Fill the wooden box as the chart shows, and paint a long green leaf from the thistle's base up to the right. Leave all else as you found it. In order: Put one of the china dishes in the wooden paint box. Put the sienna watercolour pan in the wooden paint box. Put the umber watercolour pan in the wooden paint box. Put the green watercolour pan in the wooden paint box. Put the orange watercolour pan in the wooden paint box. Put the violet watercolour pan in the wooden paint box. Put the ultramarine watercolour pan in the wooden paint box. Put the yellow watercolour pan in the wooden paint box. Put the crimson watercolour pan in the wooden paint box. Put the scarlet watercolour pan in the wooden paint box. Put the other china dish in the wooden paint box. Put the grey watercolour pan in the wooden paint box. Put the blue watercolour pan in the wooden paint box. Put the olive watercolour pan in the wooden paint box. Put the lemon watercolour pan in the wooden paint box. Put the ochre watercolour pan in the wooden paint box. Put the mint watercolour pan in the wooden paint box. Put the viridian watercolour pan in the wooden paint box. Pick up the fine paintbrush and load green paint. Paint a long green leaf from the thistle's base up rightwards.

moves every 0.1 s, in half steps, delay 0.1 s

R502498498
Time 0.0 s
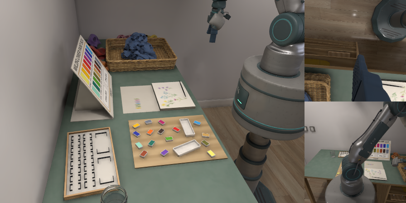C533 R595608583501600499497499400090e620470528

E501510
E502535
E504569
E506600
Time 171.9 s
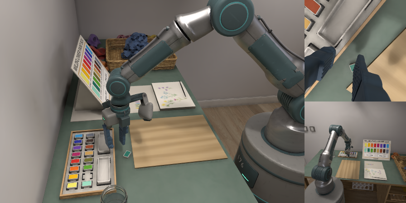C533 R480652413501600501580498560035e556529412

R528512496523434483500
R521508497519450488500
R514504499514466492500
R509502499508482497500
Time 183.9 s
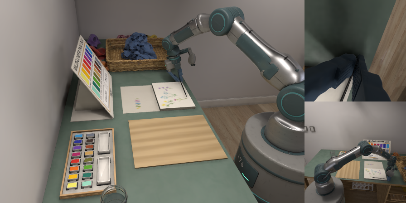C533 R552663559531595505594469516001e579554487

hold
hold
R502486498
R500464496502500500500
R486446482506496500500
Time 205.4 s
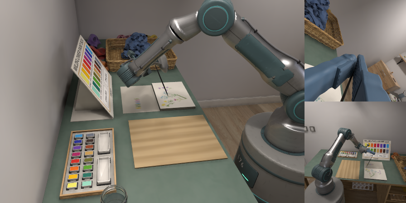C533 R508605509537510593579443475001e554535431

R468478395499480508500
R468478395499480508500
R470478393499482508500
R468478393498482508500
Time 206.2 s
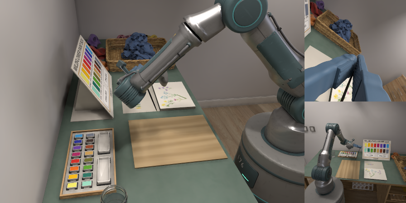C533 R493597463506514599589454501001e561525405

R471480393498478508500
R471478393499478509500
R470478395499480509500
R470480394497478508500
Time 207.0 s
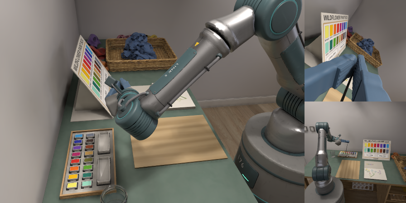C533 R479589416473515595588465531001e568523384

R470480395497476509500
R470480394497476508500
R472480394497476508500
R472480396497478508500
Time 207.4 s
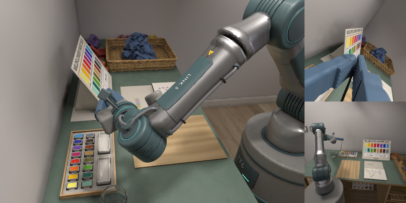C533 R473585392457515589584470546001e571524375

R473484403498480507500
R473490409498484504500
R475494418500490503500
R476498428500494503500
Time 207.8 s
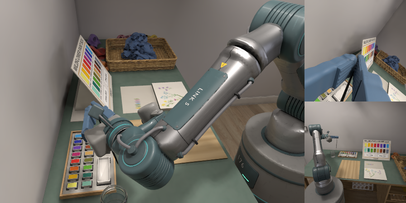C533 R466582370444514582578475557001e571529367

R480510435
R488524447
R502546469
R517566493
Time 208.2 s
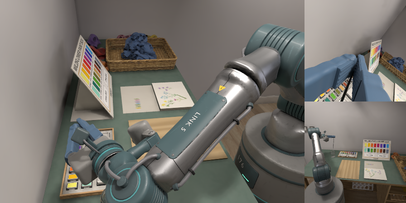C533 R462585355443514581577476559001e568539358

R523574505
R526576506
R523570508
R516560513
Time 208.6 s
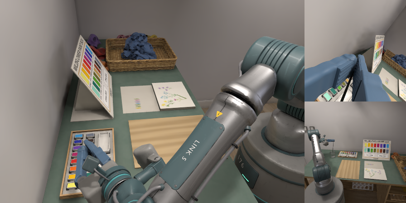C533 R466600354442513580577476560001e567543355

R503536508
R495514496
R505500489
R519496489
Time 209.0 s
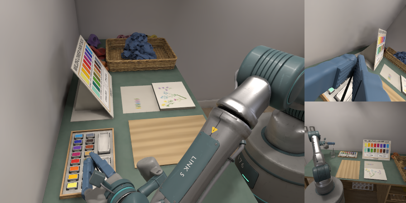C533 R467610355442514580577476559001e565547354

R519496506
R506498523
R488498518
R481496501
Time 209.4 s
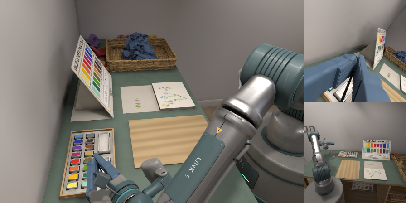C533 R469610355442514580577476560001e566545354

R495494486
R510488483
R506466495
R493444510
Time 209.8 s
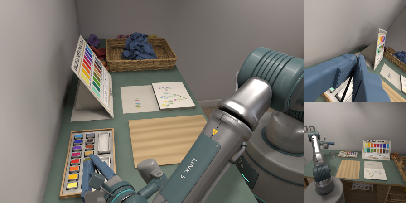C533 R468609353442514580577476559001e566547353

R480424514
R476414505
R478410503
R484414512501498502500
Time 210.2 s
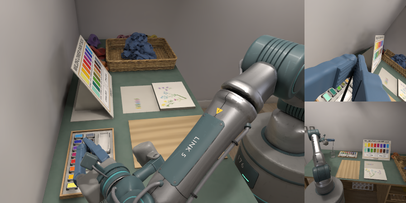C533 R464595354442514580577476559001e567542356

R505438541
R525468573500500500500
R535490595499504496500
R534504601498508490500
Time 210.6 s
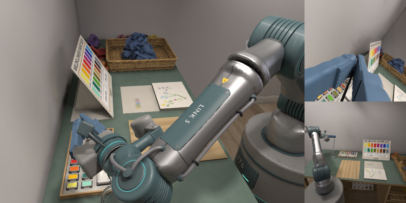C533 R464582362441514580576476560001e571532363

R526516607496512483500
R518522609495514479500
R516526612494516477500
R518526610492516479500
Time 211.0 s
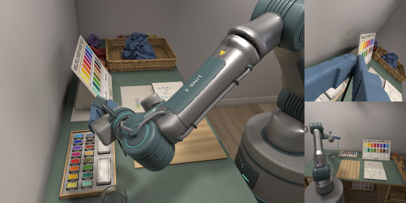C533 R470585385449521583577468555001e573523374

R520526610492514479500
R522526610491514482500
R523528609491514482500
R524528607487514482500
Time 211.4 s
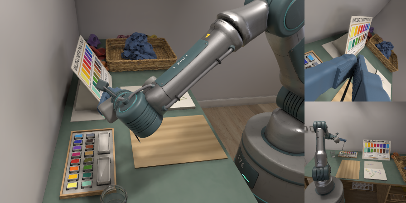C533 R473591408462533587577460549001e572519385

R525528608487514482500
R527528608487514485500
R530530604486514485500
R532530603486514486500
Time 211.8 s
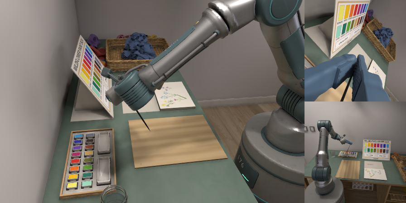C533 R478598431476545586577454545001e571517395

R534528604487514488500
R536528603485514489500
R537530601485514490500
R538530598483514489500
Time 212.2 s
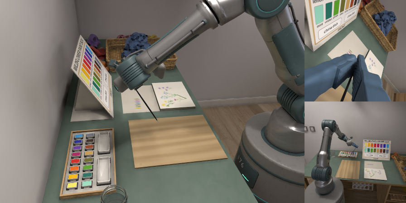C533 R485605454490555583576451542001e571515406

R540532599483516489500
R540528591486514492500
R527516557491508496500
hold
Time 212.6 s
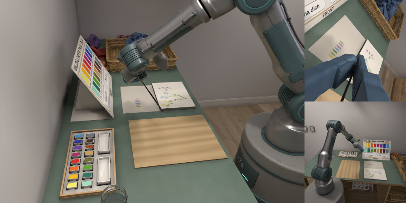C533 R493612475503565576577450540001e570516418

R503496495
hold
R504500505500502500500
R519512541492506497500
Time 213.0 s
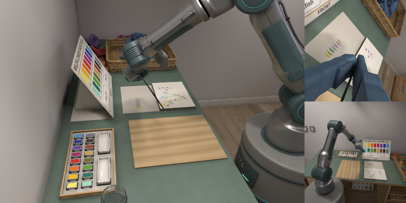C533 R495613477504566575577451540001e570516419

R538526575487512494500
R550532595483514494500
R550532595482514495500
R551530592481514497500
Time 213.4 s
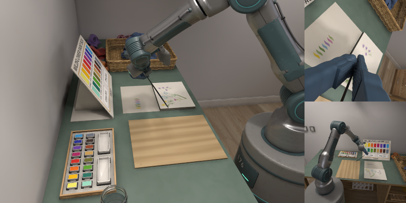C533 R501618491512572568579451538001e570517427

R552532588483516498500
R556532588484516497500
R557534587482516497500
R557532586481516499500
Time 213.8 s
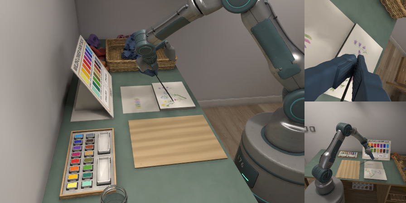C533 R512626511521580556582454535001e570521441

R559532585483516500500
R562534583483516501500
R563534583483518501500
R566534581481518501500
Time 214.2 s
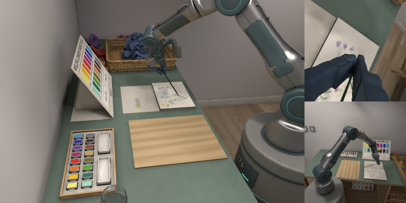C533 R525634530528587540585458531001e572527456

R566534578481518502500
R566536578483518503500
R567536576483518503500
R562540568483516504500
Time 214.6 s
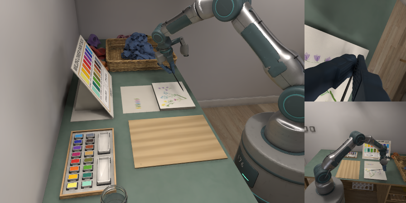C533 R538642547531592523590464525001e576536471

R555544558485514505500
R537544537492510503500
R519538515
R506522502
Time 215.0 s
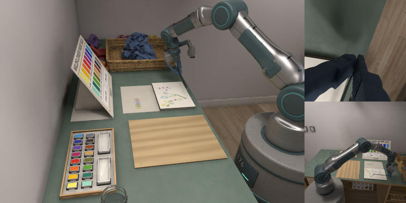C533 R549651559530595510593469519001e580547484

hold
hold
hold
R504508496
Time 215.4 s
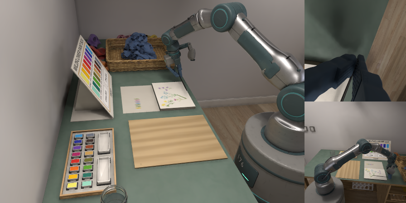C533 R550655560530595510593469518001e580549485

R506520494
R506526494502502502500
R504522498
R502516498
